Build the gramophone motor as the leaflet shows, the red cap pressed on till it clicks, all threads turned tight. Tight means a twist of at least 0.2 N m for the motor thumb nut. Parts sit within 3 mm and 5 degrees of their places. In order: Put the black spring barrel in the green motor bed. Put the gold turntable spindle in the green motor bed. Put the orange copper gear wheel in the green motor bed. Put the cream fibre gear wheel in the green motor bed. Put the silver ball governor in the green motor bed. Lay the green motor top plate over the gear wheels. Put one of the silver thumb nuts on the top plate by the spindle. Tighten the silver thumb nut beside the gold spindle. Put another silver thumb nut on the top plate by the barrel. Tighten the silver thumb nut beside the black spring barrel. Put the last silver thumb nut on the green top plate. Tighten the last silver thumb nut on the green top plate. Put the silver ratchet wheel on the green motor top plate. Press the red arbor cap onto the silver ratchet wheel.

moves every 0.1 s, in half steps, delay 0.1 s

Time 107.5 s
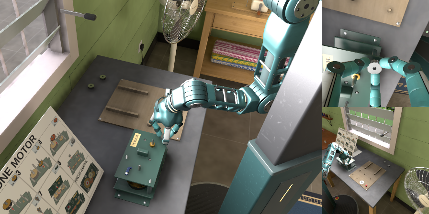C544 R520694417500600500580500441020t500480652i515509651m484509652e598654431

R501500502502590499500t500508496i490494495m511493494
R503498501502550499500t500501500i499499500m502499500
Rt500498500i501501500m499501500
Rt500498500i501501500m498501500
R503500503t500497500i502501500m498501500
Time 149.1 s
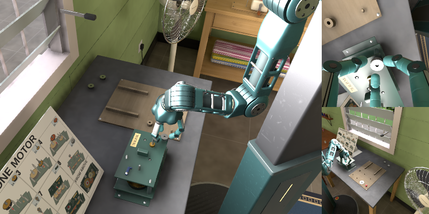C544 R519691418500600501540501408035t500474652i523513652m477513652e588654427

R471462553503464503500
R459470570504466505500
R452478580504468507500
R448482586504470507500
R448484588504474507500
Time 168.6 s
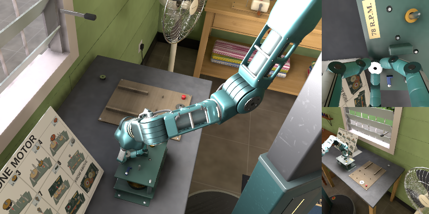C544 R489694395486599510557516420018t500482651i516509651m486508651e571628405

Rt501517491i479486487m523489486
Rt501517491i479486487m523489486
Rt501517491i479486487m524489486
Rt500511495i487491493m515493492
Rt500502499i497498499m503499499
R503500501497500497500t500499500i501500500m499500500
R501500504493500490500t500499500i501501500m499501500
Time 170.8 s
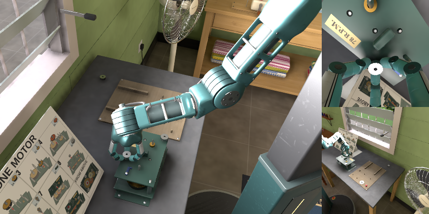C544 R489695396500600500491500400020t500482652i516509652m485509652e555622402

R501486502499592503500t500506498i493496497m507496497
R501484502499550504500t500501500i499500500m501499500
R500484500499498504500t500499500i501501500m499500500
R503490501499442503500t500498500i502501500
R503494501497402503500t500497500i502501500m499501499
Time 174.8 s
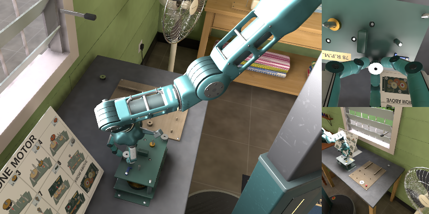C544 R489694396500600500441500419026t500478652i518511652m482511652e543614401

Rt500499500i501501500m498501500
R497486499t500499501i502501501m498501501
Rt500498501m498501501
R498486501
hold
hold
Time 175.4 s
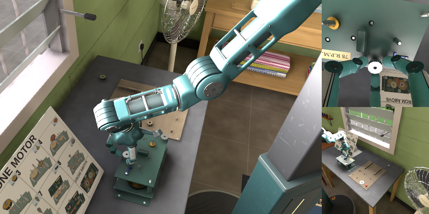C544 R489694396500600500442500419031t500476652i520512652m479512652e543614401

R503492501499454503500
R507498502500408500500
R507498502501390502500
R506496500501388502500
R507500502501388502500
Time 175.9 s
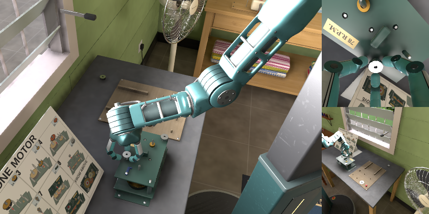C544 R489694396500600500502500400031t500476652i521512653m479512652e552620402

R505502503501398502500t500503500i497499500m502499500
R503502503501436502500t500505500i496497500m504498500
R503502501501484502500t500505500
R504502501498542501500t500504500i497498500m504498500
R504500501498588501500t500504498i494496497m505497498
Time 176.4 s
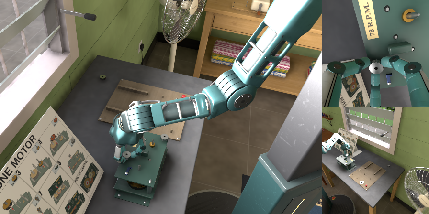C544 R489694396500600500547500412023t500481653i518510653m483510652e563626405

R504498501500608500500t500508495i488493493m511494494
R505498503500614500500t500509495i486492492m511494493
R501492502500614500500t500510495m511494494
R498484501499604503500t500509496i488493494m509495495
R498482501499566504500t500503499i496498499m503498499
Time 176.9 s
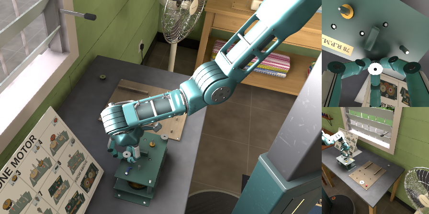C544 R489695396501600500459500409019t500482651i516509651m485509651e548617401

R498482501499518504500t500499500i501500500m500500501
R500486500499458503500t500498500i501501500m499500500
R504494501498412501500t500497500i502501500m499501500
R504496501499392503500t500497500i502501500m498501499
R504496501499390503500
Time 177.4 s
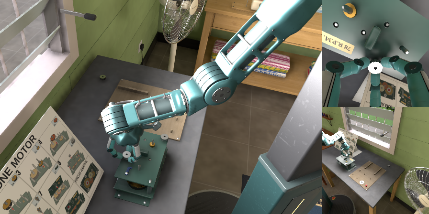C544 R489694395501600500481500402025t500479651i518510652m483510651e549618401

R505500503501388502500
R503502503501396502500t500501501i498499500m500500501
R503502503501436502500t500503501i496498500m501499502
R505502503501484502500
R504502501500542500500i499500500m501500501
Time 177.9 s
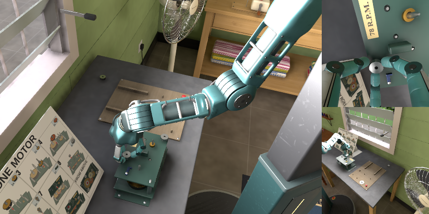C544 R489694396500600500558500418025t500479652i518510653m482510652e565627406

R504500501500588500500t500504498i494496497m505497497
R503498501500608500500t500509495i488493493m512493493
R504498501500612500500t500511495i485491492m514492492
R501490502501614502500t500512494i483490490m514492492
R498484501499606503500t500511495i485491492m512493493
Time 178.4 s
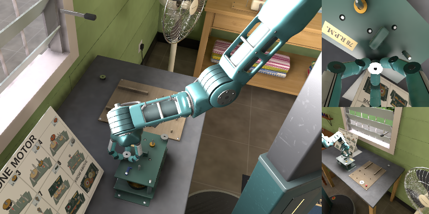C544 R489695396500600500478500402019t500482651i516509651m485509651e552620402

R498482501499566503500t500503499i495497498m504498498
R498482501499516503500t500499500i501501500m499500500
R500488500499458503500t500498500i502501500
R504494501499412503500t500498500i502501500m499501500
R504494501499392503500t500498500i502501500m498501500
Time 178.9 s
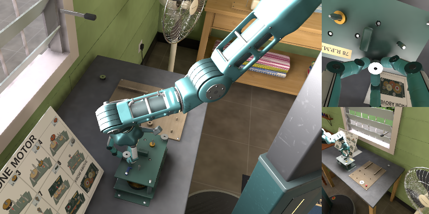C544 R489694396501600500462501408023t500480651i518510652m483510651e545615401

R504496501499388503500
R505500503501388502500
R503502503501396502500t500501501i499499501m500500502
R503502501501436502500t500503501i497498501m502499502
R504502501501484502500m503499501
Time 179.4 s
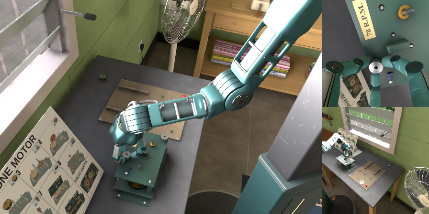C544 R489694396501600500555500417026t500479652i519511652m482511652e563626405

R504500501498542501500t500503499i495497498m504498498
R504500501498588501500t500506497i490494495m509495495
R503500503500608500500t500505497i492496496m507496496
R505496503502612499500t500506497i491495495m508495496
R501490502501612502500t500509496i488493493m511493494
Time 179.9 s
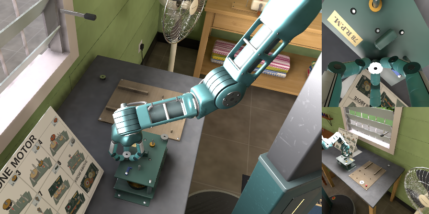C544 R489694396500600500499500400020t500481652i516509652m485509651e556622402

R498486501499604503500i489493494m510494495
R496484501499566503500t500503499i497498499m503498499
R496482501497524505500t500499500i501501501m499500500
Rt500498500i502501500
Rt500497500i502501500m499501500
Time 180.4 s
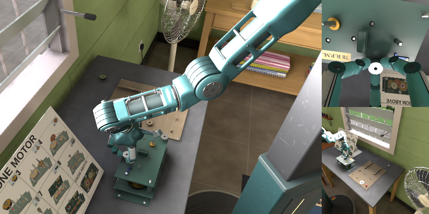C544 R489694396501600500441501419022t500481652i517510652m483510652e543614401

Rt500497500i502501500m498501500
Ri502501500
R497488499499492504500i502501500m498501500
R500492500499454503500t500498500i502501500m498501500
R506496500500412500500m498501500
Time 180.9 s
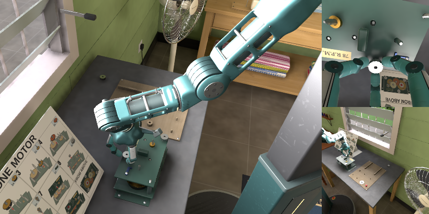C544 R489694396500600500447500415028t500478652i520511652m481511652e543614401

R506496500501392502500t500498500m498501500
R507498502499388503500t500499501
R507500502501390502500
R505502503501398502500t500501500i498499500m501499500
R503502501501436502500t500505500i496498500m503498500
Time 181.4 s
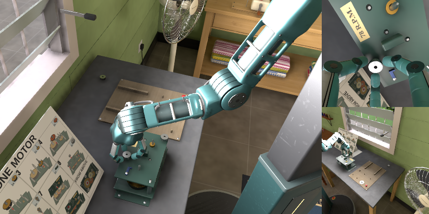C544 R489693395500600500542500409032t500475652i521512652m479512652e560624404

R503502501501484502500
R504502501500542500500t500504500i496498500m503498500
R504500501498588501500t500500499i499500500m500500501
R504498501500608500500t500506498i492495496m507496497
R505498503500612500500t500513494i483490490m516491491
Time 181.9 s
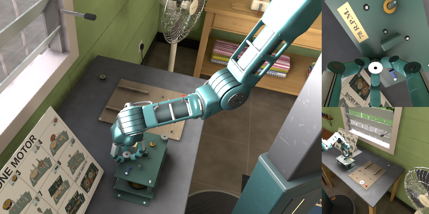C544 R489694395500600499509499400023t500480652i517510652m483510652e556622402

R503492503500612500500t500520491i476486485m523487486
R499486503499606503500t500514493i482490490m515491491
R498482501499566503500t500504499i495497498m505497498
R498482501499516504500t500498501i501501501m499501501
R500488500499458504500t500497500i502501500m498501500
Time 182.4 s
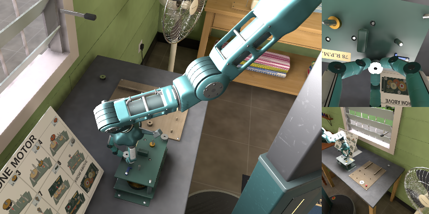C544 R489694396501600501443501418020t500481652i516509652m485509651e543614401

R507494502499412503500t500497500i502501500m498501500
R504494501498392501500t500497500i502501500m498501500
R504496501500388500500t500498500i502501500m498501500
R503500501501388502500t500498500i502501500m498501500
R503502501501396502500t500502500i498499500m500500501
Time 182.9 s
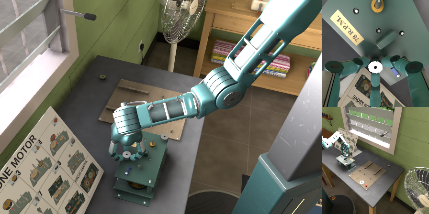C544 R489693396501600500523500403027t500477652i519511652m482510651e556622402

R503502501501436502500t500504500i496498500m502499501
R505502503499484503500
R504500501499542503500t500501499i498499499m502499499
R504500501500588500500t500506497i491495495m509495495
R503498501500608500500t500511495i485491492m515491492
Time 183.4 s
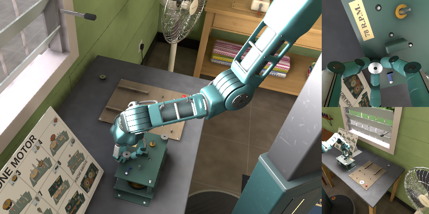C544 R489694396500600500538500408023t500480652i517510652m483510652e563626405

R503498503500612500500t500515493i481489489m518490489
R501492502501612502500t500518491i477487485m522488486
R498486501499604503500t500514493i481489489m517490490
R496482501499566503500t500505498i494497497m506496497
R498482501497518505500t500499500i501501500m499500500
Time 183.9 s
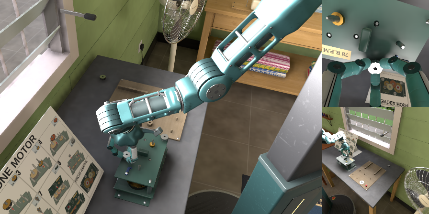C544 R489694396501600501445501416018t500482651i515509651m485509651e545615401

R501488502497458505500t500498500i502501500
R505494503499412503500t500497500i502501500m499501500
R504494501501392502500m499501500
R504498501501388502500
R504500501500388500500
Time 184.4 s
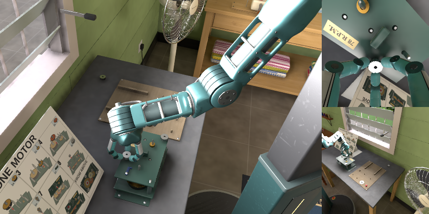C544 R489693396500600500502500400025t500479651i518511651m483510651e553620402

R503500501500396500500t500500501i500500501m500500501
R503502501501434502500t500502501i498499501m502499501
R503502501501484502500
R504502501499542503500t500499500i499500500m499500500
R504500501499588503500t500504498i493496497m506497497
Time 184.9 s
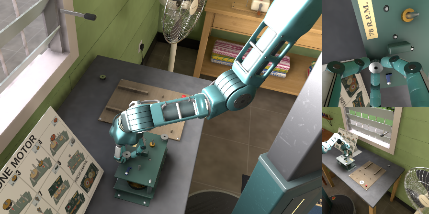C544 R489694396501600500553500415023t500480652i518510653m483510652e564626405

R505498503500608500500t500510495i486492492m513492492
R503496503500612500500t500516492i480488487m521488487
R501490502500612500500t500518491i477487485m523487485
R499486503499604503500t500513494i482490490m517490490
R499482503499566503500t500504498i494497497m506497497
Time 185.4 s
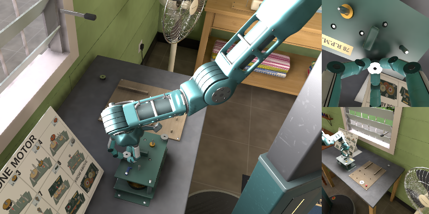C544 R489694396500600500451500413018t500482651i515509651m485508651e545616401

R498482501499524503500t500499500i501501500m499500500
Rt500498500i502501500m499501500
Rt500498500i502501500m498501500
R498484501t500498500
hold
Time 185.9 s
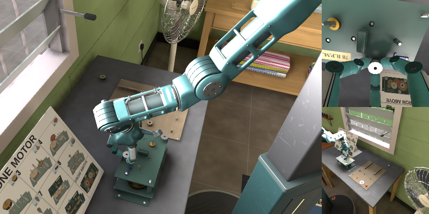C544 R489694396501600501441501419024t500479651i518510651m483510651e543614401

R498486501497492505500t500499500
R500492500499454504500t500501500
R507498502499412503500t500501500
R507496502499392503500
R507498502501390502500
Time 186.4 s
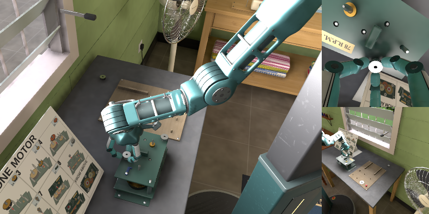C544 R489694396500600499482499402025t500479651i519511652m482510651e549618401

R505500503501390502500
R504502501501396502500t500500501i499500501m500500501
R503502501501436502500t500502501i498499501m502499501
R505502503501484502500i497498501m502499501
R505502503500542500500t500501500i498499499m501499500
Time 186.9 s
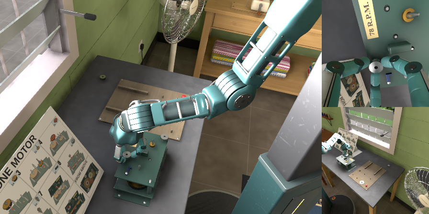C544 R489694396500600500558500418024t500480652i518511653m483510652e565627406

R504502501500588500500t500506497i490494494m509495495
R504498501500608500500t500510495i485491491m515491491
R505496503500612500500t500512494i483490490m516491490
R501490502498612501500t500515492i480489488m519489488
R498486501499606503500t500512494i484491491m515491491
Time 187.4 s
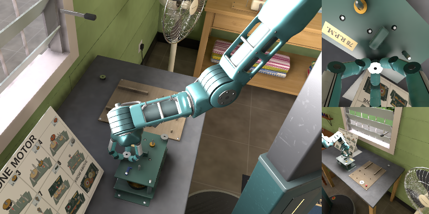C544 R489694396500600500468500405019t500482651i515509651m485509651e549618401

R498482501499568503500t500504499i495497498m505497498
R498482501499516503500t500499500i501500500m499500500
R501488502499458503500t500498500i501501500m499501500
R505494503499412503500t500498500i501501500m498501500
R504494501499392503500t500498500i501501500
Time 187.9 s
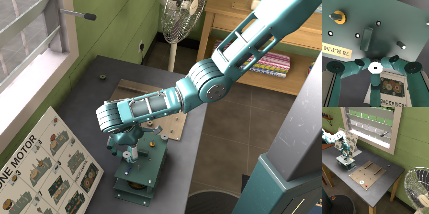C544 R489694396501600500461500408023t500480651i518510652m483510651e545616401

R504498501501388502500t500498500
R505502503501390502500t500499500i501500499
R505502503501398502500t500500501i499499500m500500501
R505502503501434502500t500502501i501501501m502499501
R505502503501484502500t500503501i502501501
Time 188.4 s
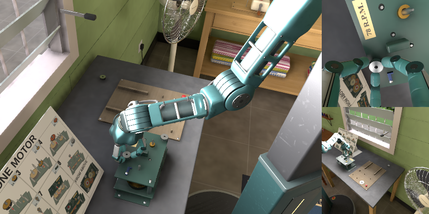C544 R489694396500600500557500418026t500479652i519511652m482510652e565627406

R504502501500544500500t500500501i499500500m501500500
R504500501500588500500t500505497i491495496m508496496
R505498503500608500500t500513494i482489491m517490491
R506498505500612500500t500517492i478487488m521488488
R503492501500610500500t500518491i478487487m522487486
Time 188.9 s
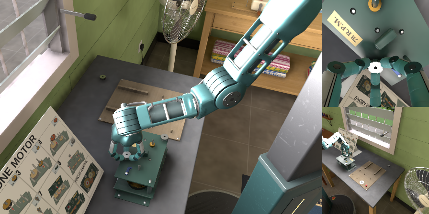C544 R489694396499600500498500400019t500482651i516509651m486508651e556622402

R501486502498604501500t500513494i483490491m516491491
R499484503497564503500t500504498i495497497m506497497
R498484501499516504500t500499500i501501500m499500500
R502488499499458504500t500498500i501501500
R506494500499412503500t500498500i501501500m499501500
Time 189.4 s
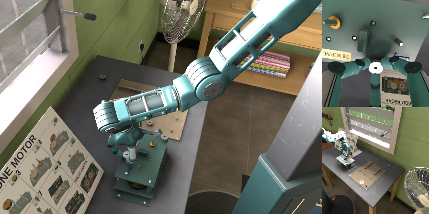C544 R489694396501600501453501412023t500480652i518510652m484509652e545616401

R504494501498390501500t500498500i502501500m499501500
R503496501498386501500t500498500
R503500501501386502500i501500500m499500499
R503502501501394502500t500501501i499500501m501499500
R503502501501432502500t500503501i498499501m502499501
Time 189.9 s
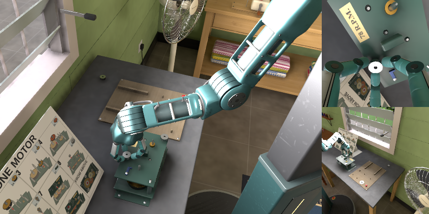C544 R489694396501600500541500409026t500478652i519511652m483510651e560624404

R503500501501482504500i497498501
R504500501501540502500t500501499i498499499m501499499
R505500503498586501500t500505497i492495496m508495496
R503498503500608500500t500508496i490494494m511494494
R503496503500612500500t500510495i488493493m513493493
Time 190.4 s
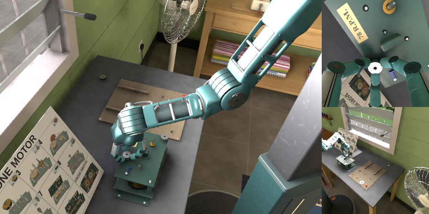C544 R489694396500600499519499402021t500481651i516509651m484509652e560624404

R501492502501610502500t500515493i482490489m518489489
R498486501499602503500t500512495i485492492m515491492
R497482503499566503500t500504499i495497498m505497498
R496482501t500498500i501501500m499500500
Rt500497500i501501500m499501500
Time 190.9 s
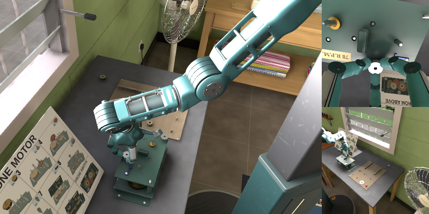C544 R489694396501600501441501419021t500481652i516510651m484509652e543614401

Rt500497500i502501500m498501500
Rt500497500i502501500
Rt500499500m499501500
R496488499497492505500
R500492500497454505500t500499500i501501500m498501500
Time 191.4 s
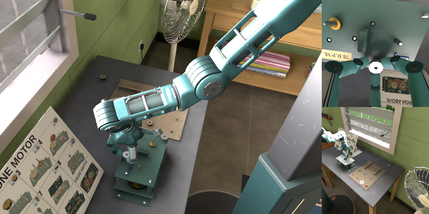C544 R489694396501600500442501418026t500478651i519511651m482510652e543614401

R507498502499412503500i501501501m498501500
R507498502501392502500t500498501m498501500
R506498500501390502500i501501501
R507500502501390502500
R505502503501396502500t500502500i498499500m501499500
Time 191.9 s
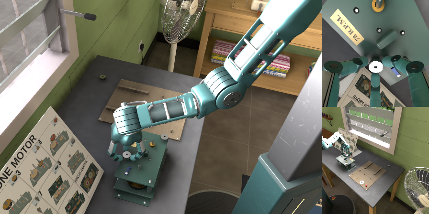C544 R489694396500600500523500403030t500476652i520512652m480512652e556622403

R503502501501434502500t500505500i496498500m503498500
R504502501501484502500
R504502501500544500500t500504500i497498500m503498500
R504500501500588500500t500501499i497498498m502499499
R504498501500608500500t500506497i490494495m509495496
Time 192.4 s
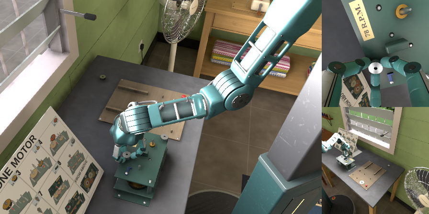C544 R489694396500600500538500408023t500481652i517510653m483510652e563626405

R505496503500612500500t500512494i483490490m515491491
R501490502499612503500t500516492i480489488m518490489
R499486503499606503500t500512494i485491491m513492492
R499482503499568503500t500503499i495497498m504497498
R498482501499518503500t500498501i501501501m499500501
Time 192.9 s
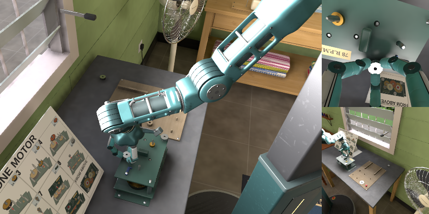C544 R489694396500600500445500416019t500482651i516509651m485509651e545616401

R501488502499458503500t500497500i502501500m499501500
R505494503499412503500t500497500i502501500m498501500
R505494503499392503500t500497500i502501500m497501500
R507498502501390502500t500498500i501501500
R507502502500390500500
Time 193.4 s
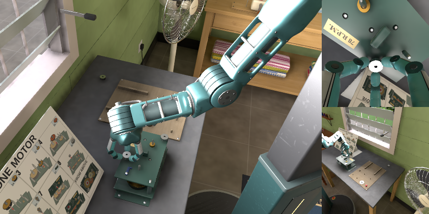C544 R489693396500600499502499400027t500478652i519511652m482510651e553620402

R504502501500396500500t500502501i498499500m500500501
R503502501501434502500t500503501i496498500m502499501
R505502503501484502500t500504501
R507502502501544502500t500502499i498499499m502499499
R504500501500588500500t500507496i491495495m509495495
